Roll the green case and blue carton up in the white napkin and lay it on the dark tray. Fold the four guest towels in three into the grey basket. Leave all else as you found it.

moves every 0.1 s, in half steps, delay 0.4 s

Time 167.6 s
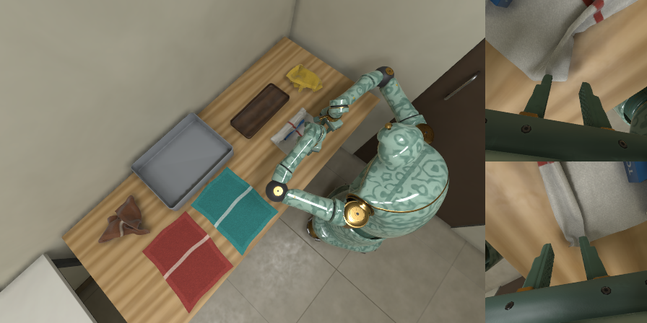C571 R599783388500600500452500587036e657735431 L568784355500600500599499483038e529742297

R500522500 L501524498
R500520500 L503520499
R501516498 L501516498
R503512499 L500512500
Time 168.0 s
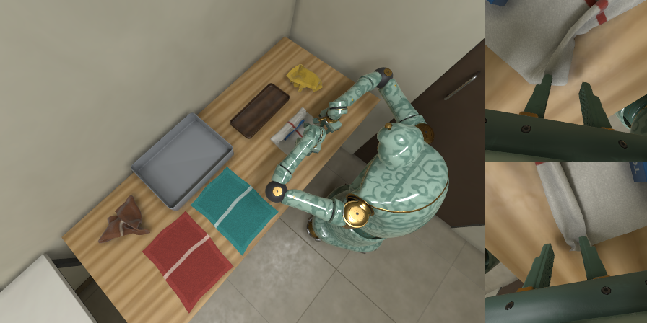C571 R599787388501600500452500588036e657737431 L568787355500600500599500484038e529745297

R500508500 L500510500
R500506500 L502508501
R501506498 L503506499
hold
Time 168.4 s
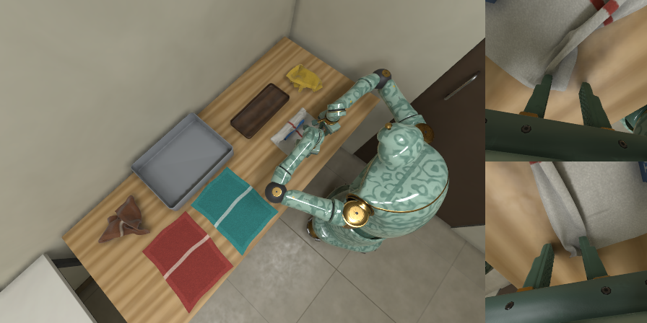C571 R599791388501600500452500588036e657740432 L568791355500600500599500484038e528747297

L501502498
hold
hold
R503504499498500499495 L500500500500500500493
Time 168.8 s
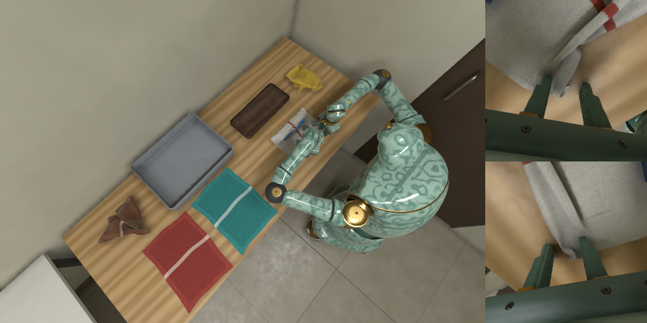C571 R599792388500600500452500588036e657741432 L568793355500600500599500484038e528748297

hold
hold
hold
R501504498498500499495 L500502500498500499495
hold
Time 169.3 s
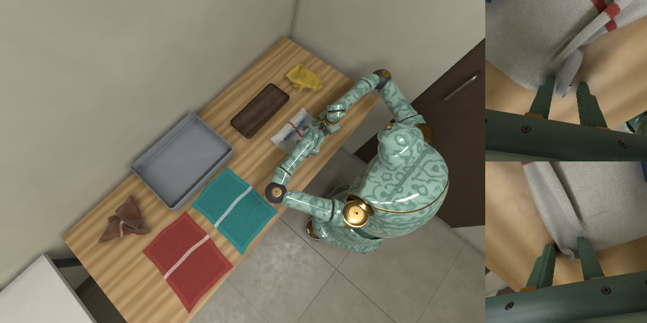C571 R599792388500600500452500588031e657741432 L568793355500600500599500484031e528749297

hold
hold
R502504501500500500494 L500500500500500500495
hold
hold
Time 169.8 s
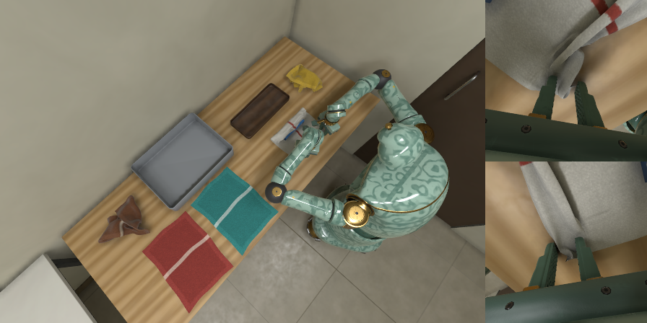C571 R599792388500600500452500588026e657741432 L568793355500600500599500484026e529748297

hold
hold
hold
hold
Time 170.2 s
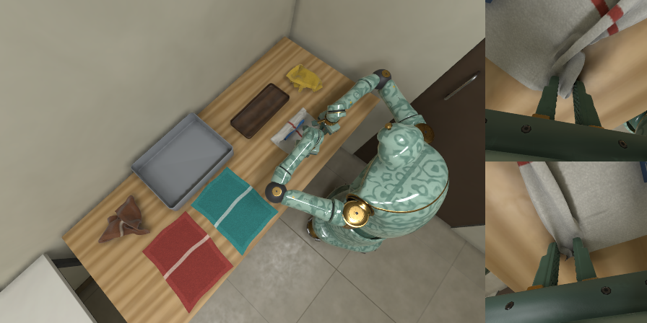C571 R599792389499600501452499588020e657741432 L568793355500600500599500484021e529748297

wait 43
R503504499499500497495 L500502500500500500494
hold
hold
hold
R503504499498500499495 L500502500500500500495
L498502499
hold
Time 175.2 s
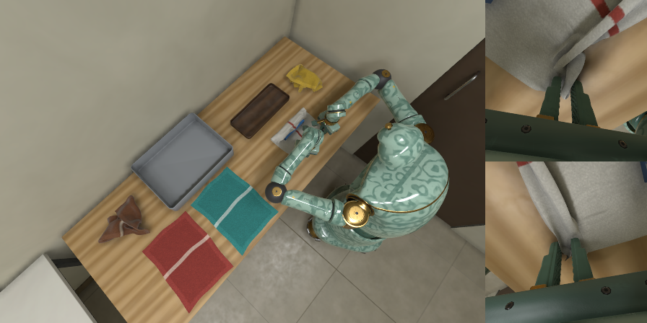C571 R599792389500600501452499588015e657741432 L568793355500600500599500484015e529748297

hold
R502504501500500500497 L500502500501500498497
hold
hold
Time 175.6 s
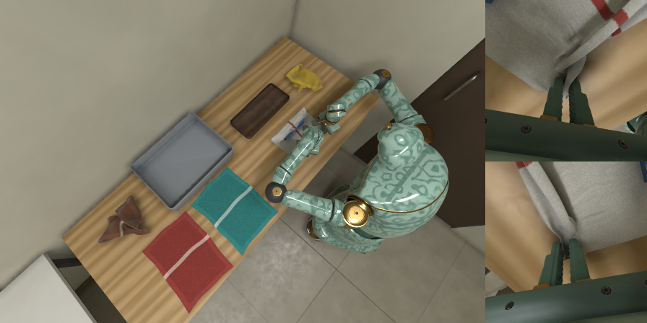C571 R599792389500600500452500588010e657741432 L568793355500600500599500484010e529748297

hold
R501504498499502497495 L501502498500502500495
hold
L500502500
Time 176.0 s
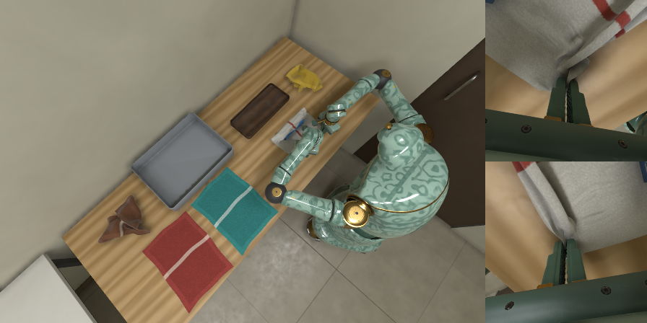C571 R599792389499600500452499588005e657741432 L568793355500600500599500484004e528748297

hold
hold
hold
R503492499500502500500 L499492497
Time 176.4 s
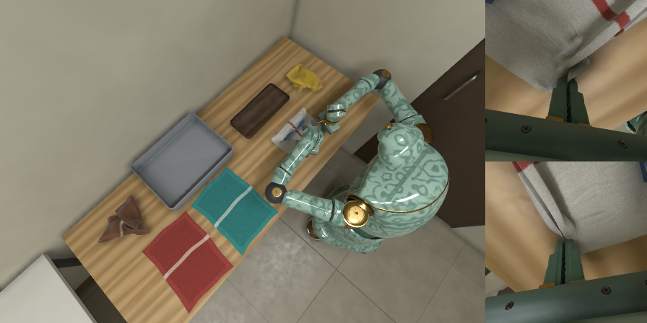C571 R599792389500600500453500588002e657741432 L568793355500600500599500483002e528748296

R504480499500504500500 L497478497500502500500
R504466501500504500500 L496464499500506500500
R501456503500504500500 L497454501499508502500
R496452505 L497452503500508500500
R491452508 L494452506500508500500
R488454511 L488454511500508500500
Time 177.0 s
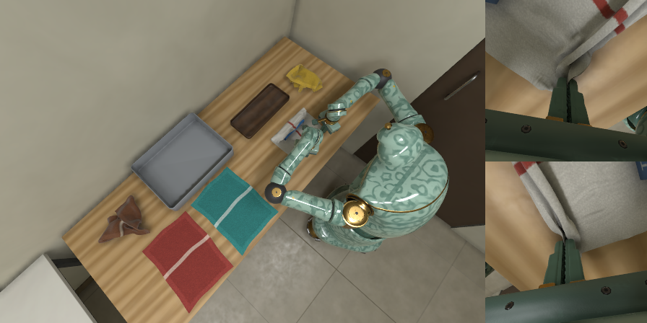C571 R599790389500600500454500589002e657740432 L567790355500600500598500482002e528747296

R485456514 L485456514500508500500
R482460517 L482460517500508500500
R479462520 L479462520500508500500
R475464524 L475464524499508502500
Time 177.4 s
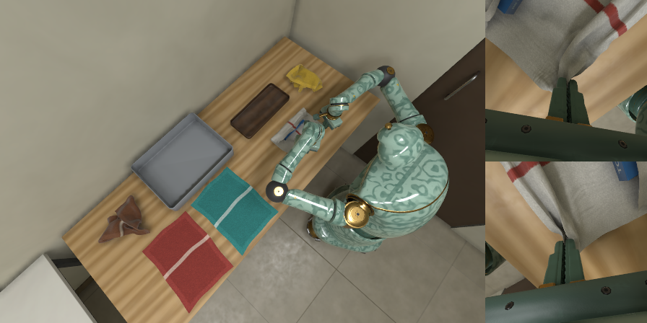C571 R598780390500600500455500589002e658734431 L566780356500600500597500476002e529740296

R475468525 L475468525499506502500
R472472527 L473472525502504501500
R470474528 L470474528502504501500
R470480528 L469478530e510486516
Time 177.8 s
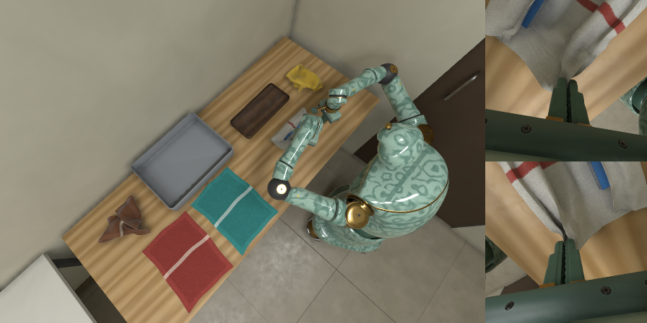C571 R594772394500600500455500589002e657728429 L562772360501600500595499470002e530733298

R469484530 L469482530e510490520
R467486531 L469486532
R467488531 L467488529
R475492525502500501500 L474494523
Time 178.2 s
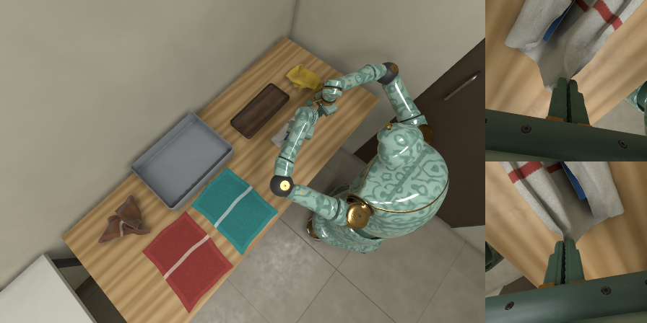C571 R588766400500600499455501589002e655724427 L555766366500600500594500467002e532728300

R482496517 L482496517
R491498508 L491498510
hold
hold
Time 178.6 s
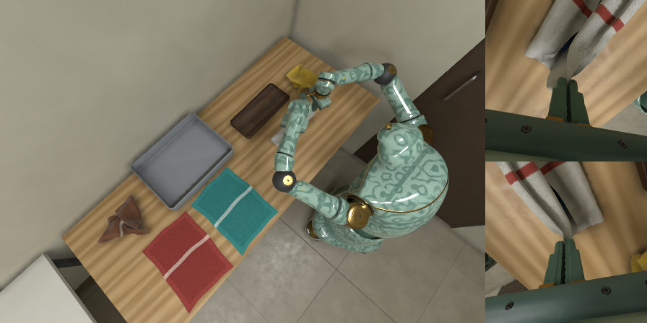C571 R581763406500600499455501589002e651721424 L549764372500600500594500467002e535726304

L503498499
hold
R500498500 L500496500500502500500
R496490505500496500500 L495490503500506500500
R490484511500492500500 L489484507500508500500
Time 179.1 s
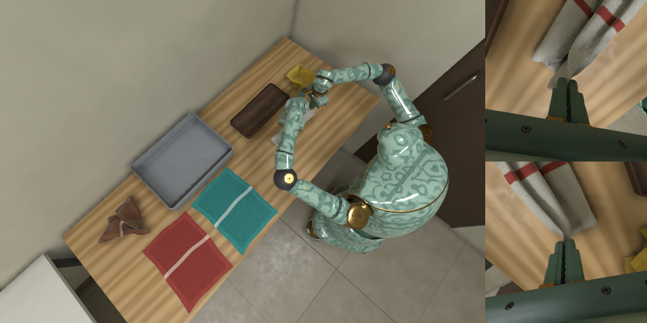C571 R579763408500600500455500589002e649721423 L547764374500600500594500467002e535725305

R484482518500490500500 L481482513500508500500
R480486523500492500500 L475486519500508500500
R477496526 L471496524
R472506527502498501500 L472504527
R470514528 L472512527
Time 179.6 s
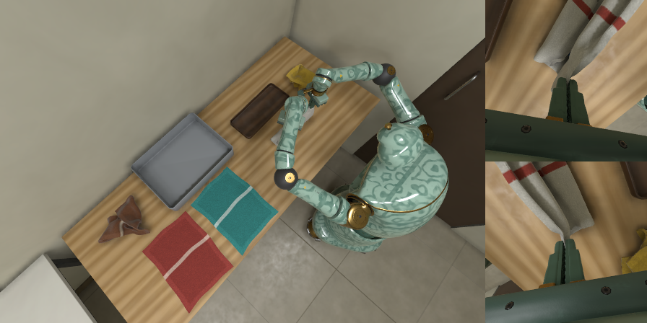C571 R578761409500600500453500588002e648720422 L545762375500600500593500464002e536724306

R470518526 L472518527
R475520525 L475520525
R477522524 L475522524
R479526520 L478526522
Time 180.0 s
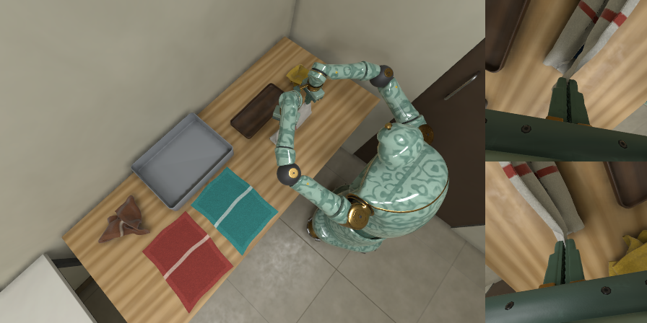C571 R573761415500600500449500586002e644719418 L540761380500600500592500460002e539722310

R479530518 L479530518
R482534517 L482532517
R485534514 L484534516
R488536511 L487534513
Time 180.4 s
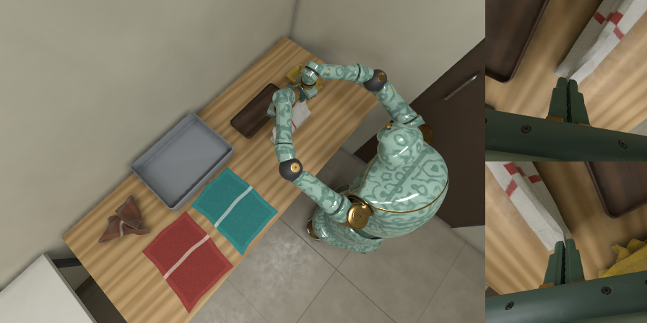C571 R567765420500600500449500586002e638722415 L534765385500600500592500460002e541725316

R491536510 L491536510
R491538508 L491538508502502501500
R494538506 L494538506
R497530503 L497530503
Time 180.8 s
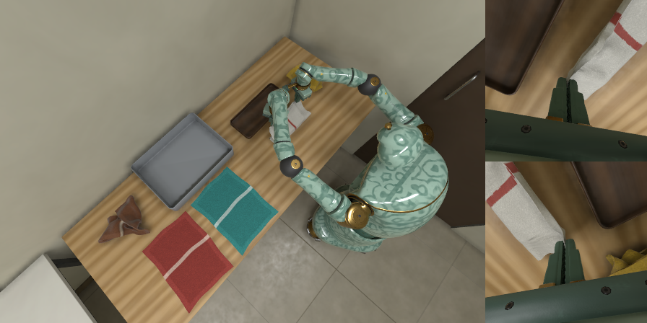C571 R563772424500600500449500586002e634727413 L530773389500600500592500461002e543729320

R497520501 L499520502
R500510500 L500510500
hold
hold
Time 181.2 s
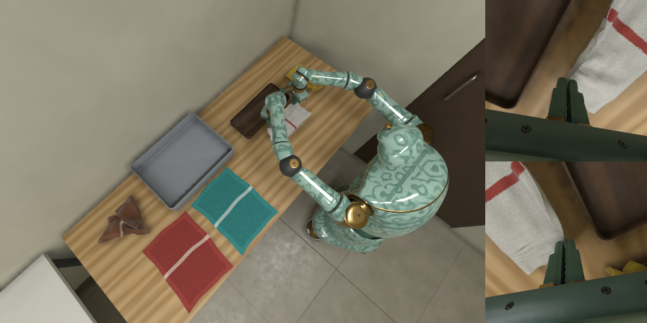C571 R561781426500600500449500586002e632732413 L528781391500600500592500460002e543734321

hold
R500502500500498500500 L500502500500502500500
R497506501500496500500 L497506501500504500500
R497512501500494500500 L496512501500506500500
